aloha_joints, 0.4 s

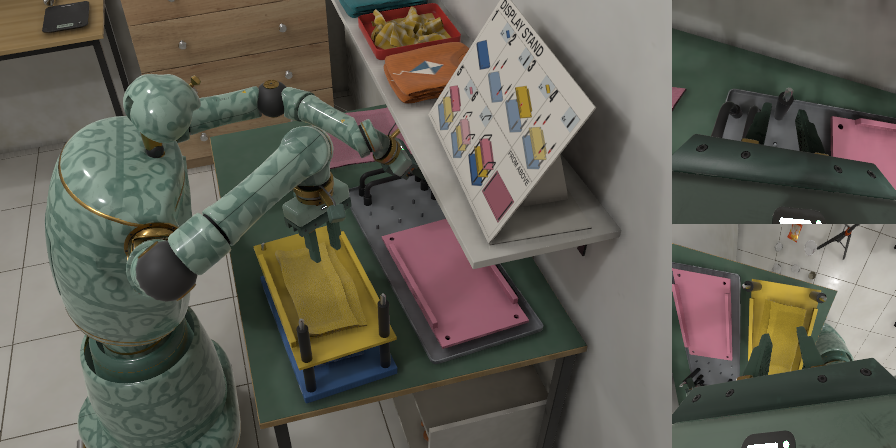R joints 12 129 36 98 -100 131 -137, 460 -375 344, 5 -8 -100, -88 -47 0, 36. L joints 110 14 -92 70 69 -79 92, 793 75 100, 73 5 -68, 6 -100 -1, 35. Torso joints 125. Base. Camera 339 -1288 1237, 12 73 -67, 97 -22 -7
[1.915, 0.239, -1.607, 1.216, 1.196, -1.373, 1.606, 0.32, 0.208, 2.245, 0.634, 1.716, -1.750, 2.283, -2.397, 0.32, 0.125, 0.000, 0.000, 0.000]

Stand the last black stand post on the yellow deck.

[1.870, 0.179, -1.607, 1.052, 1.149, -1.260, 1.505, 0.32, 0.208, 2.245, 0.634, 1.716, -1.750, 2.283, -2.397, 0.32, 0.125, 0.000, 0.000, 0.000]
